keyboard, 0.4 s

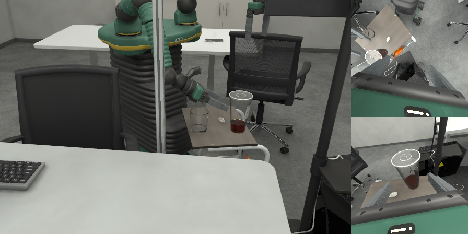R 189 562 1277, 84 50 19, 22 0 -98, 105. L 362 332 1493, 0 100 0, 74 0 68, 110. Base. Camera 1390, 0 44 90, 100 0 0

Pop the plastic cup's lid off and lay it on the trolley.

R> d42 f20 w9 x6
